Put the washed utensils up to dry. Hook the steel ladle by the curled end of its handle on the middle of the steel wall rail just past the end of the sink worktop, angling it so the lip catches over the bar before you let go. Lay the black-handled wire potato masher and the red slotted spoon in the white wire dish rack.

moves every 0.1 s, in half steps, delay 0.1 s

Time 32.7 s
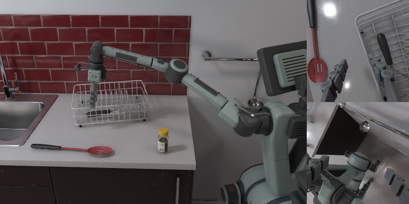C527 R699601594446584506581550530116e771618557 L429654549484599501498498600049e520617548

L446530394499514511500
L449532396498512508500
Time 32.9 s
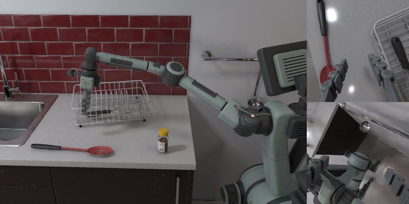C527 R699601594446584506581550530116e771618557 L423657537480598502504499600049e517618542

L455530403498510508500
L462528416499508506500
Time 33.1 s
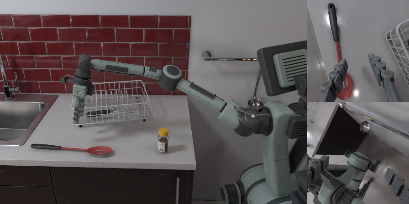C527 R699601594446584506581550530116e771618557 L418660526478597503508499600049e513620534

L473520442500506504500
L481514462498504504500
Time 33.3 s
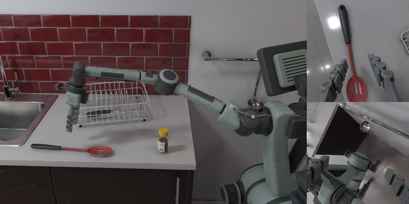C527 R699601594446584506581550530116e771618557 L414663517476597503511499599049e510622528

L491506482
hold
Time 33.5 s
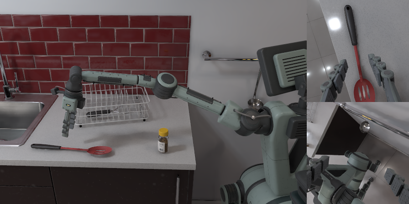C527 R699601594446584506581550530116e771618557 L412664514475597503513500599049e510622526

L500498500
hold
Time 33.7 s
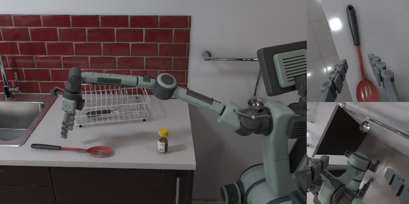C527 R699601594446584506581550530116e771618557 L412664514475597503513500599049e510622526

hold
L497518501
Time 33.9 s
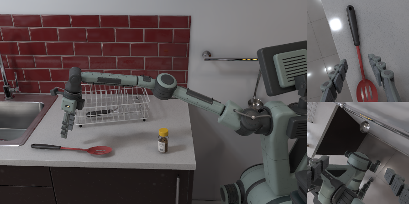C527 R699601594446584506581550530116e771618557 L412664514475597503513500599049e510622526

L497538501500502500500
L495562502
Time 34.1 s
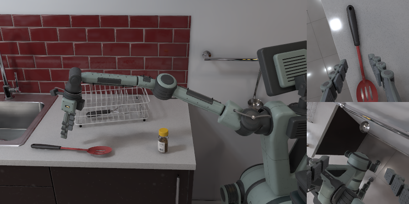C527 R700601594446584506581550530116e771618557 L412667514475597503513500599049e510624528

L493574501500502500500
L494568499
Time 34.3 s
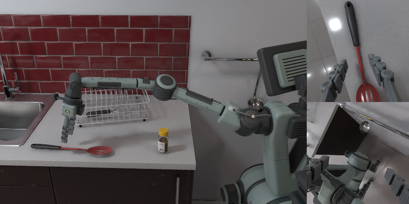C527 R699601594446584506581550530116e771618557 L411674514475597503513500599049e509627530

L496552500
L497532501
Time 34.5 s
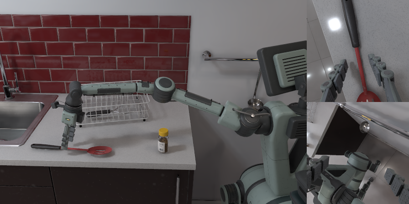C527 R699601594446584506581550530116e771618557 L411681514475597503514500599049e509629531

L500520500
L500510500
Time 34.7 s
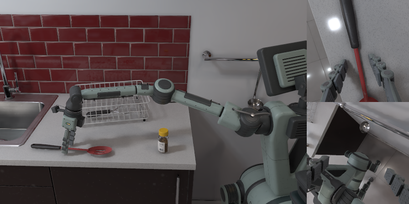C527 R699601594446584506581550530116e771618557 L410685514475597503514500599049e509630532

hold
L498502499500500500460
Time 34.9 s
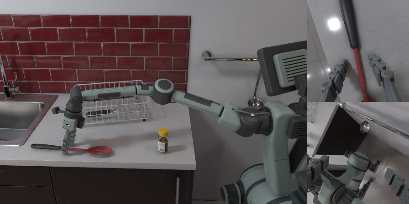C527 R700601594446584506581550530116e771618557 L410685514475597503514500599049e508630532

L498502499500500500490
L500502500500500500490
L500502500500500500490
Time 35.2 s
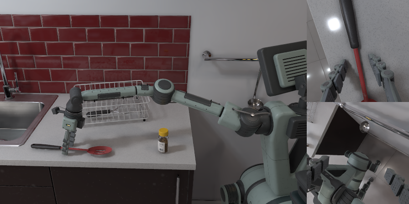C527 R700601594446584506581550530116e771618557 L410685514475597503514500599049e509630532

hold
L498504499500500500490
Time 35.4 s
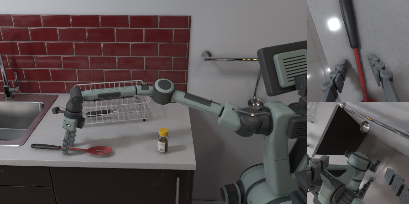C527 R700601594446584506581550530116e771618557 L411685514475597503514500599039e509630532

L498504499500500500490
L498504499500500500490
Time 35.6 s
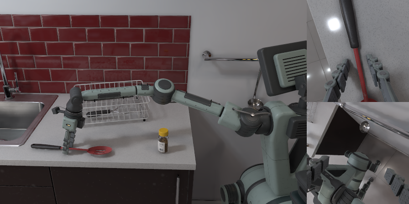C527 R700601594446584506581550530116e771618557 L411685514475597503514500599039e509630532

L497504501500500500490
hold
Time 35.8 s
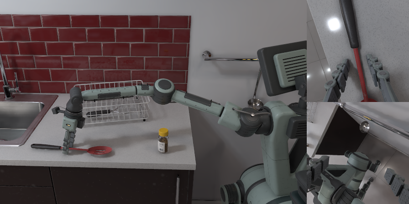C527 R700601594446584506581550530116e771618557 L410685514475597504514500599032e509630532

L498504499500500500468
hold
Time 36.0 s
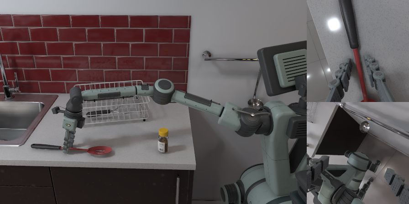C527 R700601594446584506581550530116e771618557 L410685514475597504514500599029e508630532

hold
hold
hold
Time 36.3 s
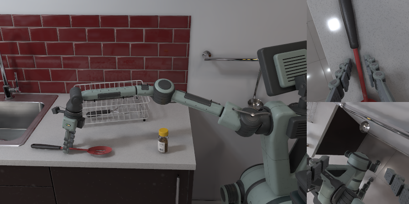C527 R700601594446584506581550530116e771618557 L410685514475597504514500599024e509630532

hold
L500502500
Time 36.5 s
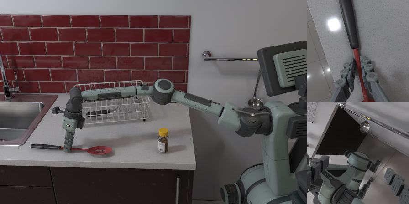C527 R699601594446584506581550530116e771618557 L410685514475597504514500599009e508630532

hold
hold
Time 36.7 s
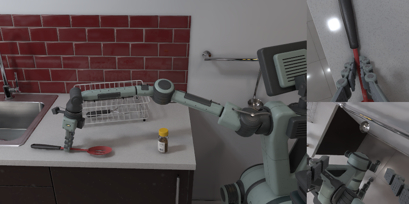C527 R699601594446584506581550530116e771618557 L410685514475597504514500599009e509630532

hold
L501492503
L505480507
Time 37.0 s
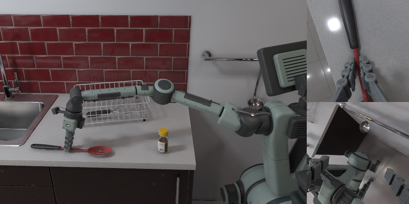C527 R699601594446584506581550530116e771618557 L410685514475597504514500599008e509630532

L516460521
L526444538501498498500
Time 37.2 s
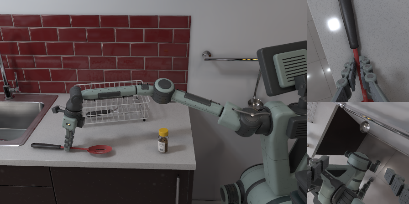C527 R699601594446584506581550530116e771618557 L411682515475597504514500599008e510628534

L537432559500496496500
L546430573498494495500
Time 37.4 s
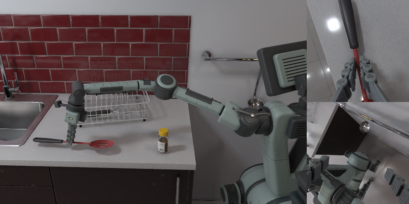C527 R699601594446584506581550530116e771618557 L414676520475597504513499599008e513624539

L549430585498492495500
L548432591499492493500
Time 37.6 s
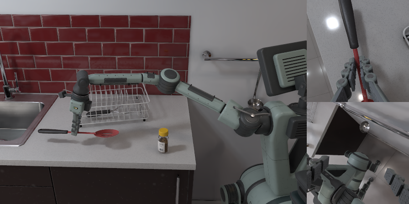C527 R699601594446584506581550530116e770618557 L420668529477597503511500599008e518620546

L547432593497492492500
L547434593497492492500
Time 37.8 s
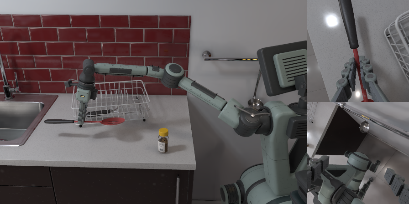C527 R699601594446584506581550530116e770618557 L425660539479598501507500600008e521617550

L551438595499492493500
L553446596499492493500
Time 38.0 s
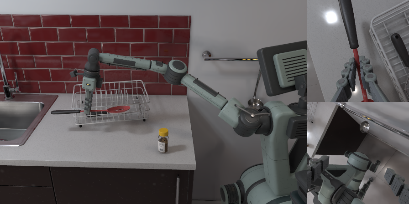C527 R699601594446584506581550530116e771618557 L430653549482598500504501600008e524615553

L556458598500496491500
L559474597501498489500
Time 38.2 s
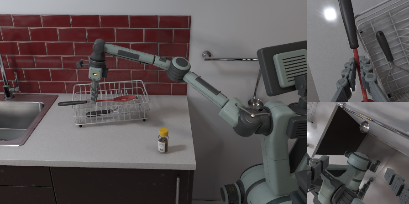C527 R699601594446584506581550530116e771618557 L436647560484599498501502600008e527614556

L560490590502500487500
L556498580502502487500
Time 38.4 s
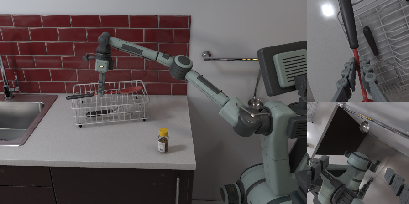C527 R699601594446584506581550530116e771618557 L443645570488599499501502600008e530613559

L544502560503504490500
L528502539502502492500
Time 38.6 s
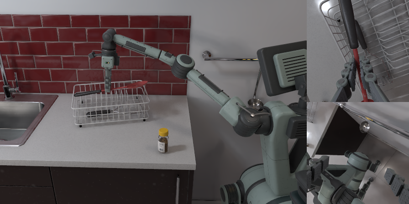C527 R699601594446584506581550530116e771618557 L449645579493600499502501600008e532614561

L512502517
L503500504
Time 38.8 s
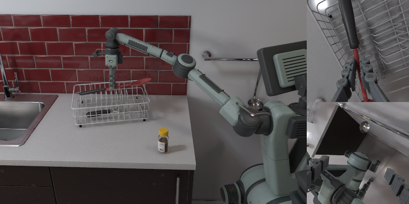C527 R699601594446584506581550530116e771618557 L451646582495600499502501600008e531614561

hold
hold
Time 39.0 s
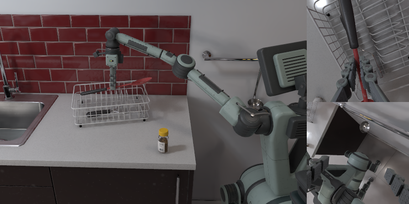C527 R699601594446584506581550530116e771618557 L451646582495600500502500600008e531614561

L496514503
L493532505
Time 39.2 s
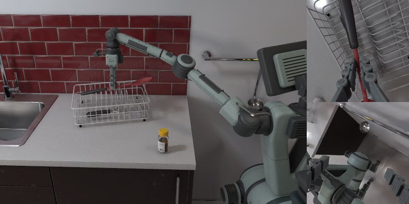C527 R699601594446584506581550530116e771618557 L451646582495600500502500600008e531614562

L487552507
L483566507
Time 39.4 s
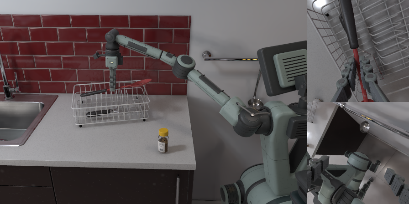C527 R699601594446584506581550530116e771618557 L450650583495600500502500600008e531617563

L483574507
L485572508
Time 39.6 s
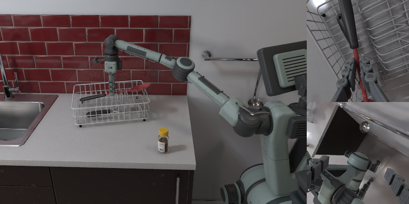C527 R699601594446584506581550530116e771618557 L448658584495600500502500600008e531621565

L487560507
L491544504
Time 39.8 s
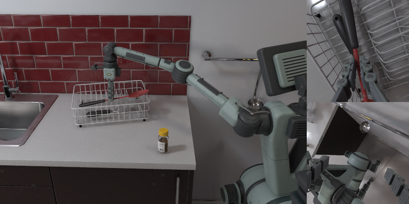C527 R699601594446584506581550530116e771618557 L447666585495600500502501600008e530624567

L497528501
L500514500
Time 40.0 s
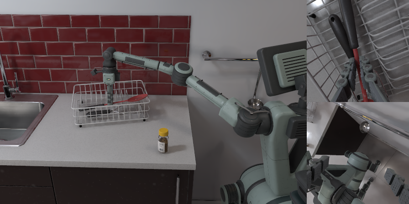C527 R699601594446584506581550530116e771618557 L446671585495600500502500600008e531626567

L502504501
hold
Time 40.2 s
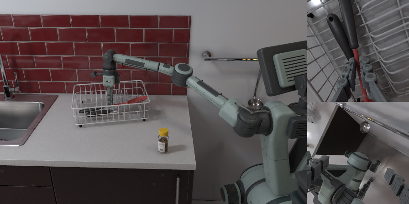C527 R699601594446584506581550530116e771618557 L446672585495600500502500600008e531626568

hold
L500500500500502500514
hold
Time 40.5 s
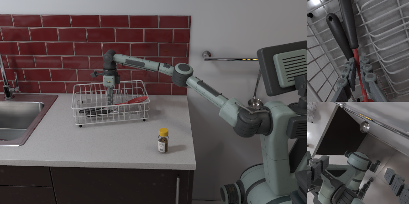C527 R699601594446584506581550530116e771618557 L446672585495600500502500600008e531626568

hold
L500498500
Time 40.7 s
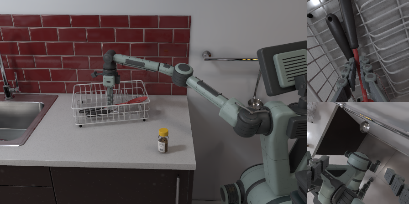C527 R699601594446584506581550530116e771618557 L446672585495600500503500600008e531626568

hold
hold
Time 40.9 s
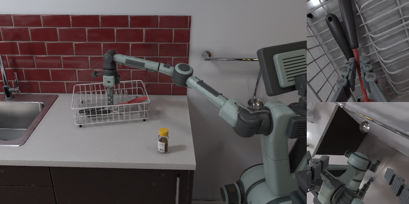C527 R699601594446584506581550530116e771618557 L446672585495600500503500600017e531626568

hold
hold
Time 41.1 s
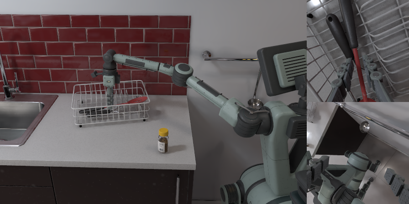C527 R699601594446584506581550530116e771618557 L446672585495600500503500600023e531626568

hold
hold
L500492500
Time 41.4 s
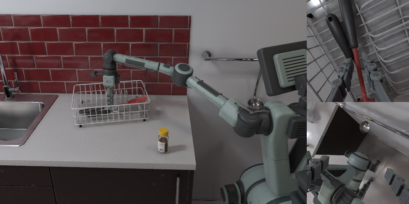C527 R699601594446584506581550530116e771618557 L446672585495600500503500600023e531626568

L500482500
L504464497
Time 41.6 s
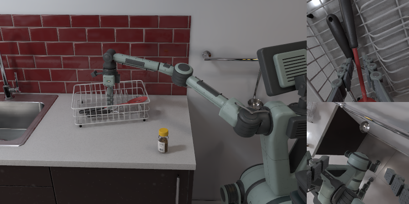C527 R699601594446584506581550530116e771618557 L446670585495600500503500600023e530626567

L507448495
L514428494
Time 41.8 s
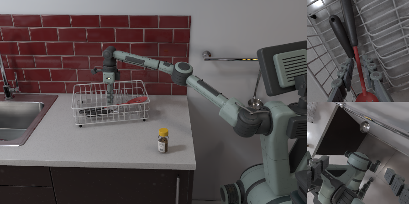C527 R699601594446584506581550530116e771618557 L447664585495600500503500600023e530623566

L521412490500500500540
L533408483500500500540
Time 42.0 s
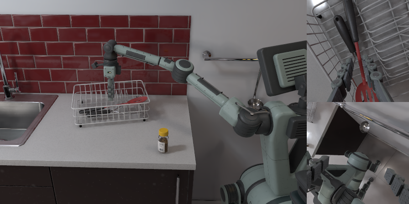C527 R699601594446584506581550530116e771618557 L449655584495600500503500600023e531618564

L547414474500498500540
L563428469500500500540
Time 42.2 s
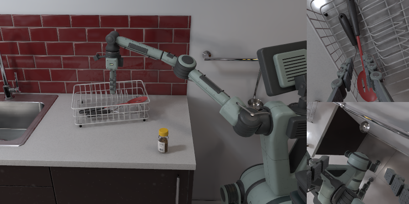C527 R699601594446584506581550530116e771618557 L454645581495600500503500600027e536613565

L573442461500500500540e580452533
L578458461498500499540e584452529
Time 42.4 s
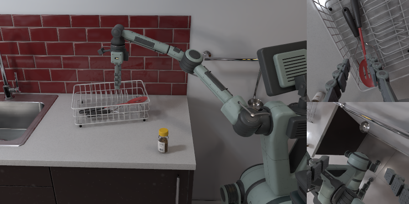C527 R699601594446584506581550530116e770618557 L462638577494600501503499600051e544607569

L573472463498500499540e578456519
L555484471498500499540e559464507
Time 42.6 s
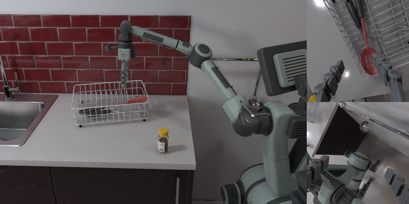C527 R699601594446584506581550530116e771618557 L470635573494600501503499600079e553602571

L536492482499500497537e536476500
L518498491
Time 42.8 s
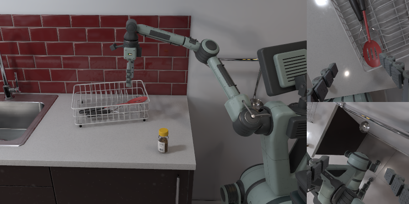C527 R700601594446584506581550530116e770618557 L474634571494600501502499600107e558599571

hold
hold
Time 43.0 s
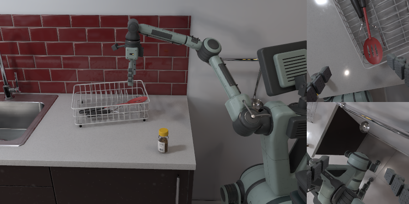C527 R699601594446584506581550530116e771618557 L475634570495600501503499600116e559599571

hold
hold
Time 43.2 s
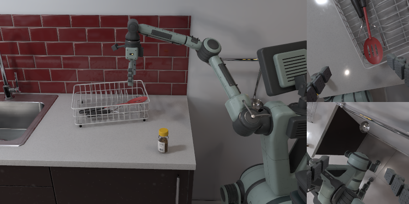C527 R699601594446584506581550530116e771618557 L475634570495600501503500600116e558599571

hold
hold
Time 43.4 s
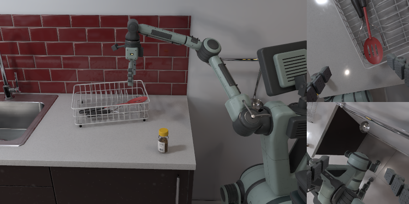C527 R699601594446584506581550530116e771618557 L475634570495600500503500600116e558599571

hold
hold
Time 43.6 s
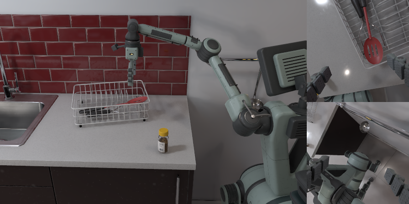C527 R699601594446584506581550530116e771618557 L475634570495600500503500600116e558599571

hold
hold
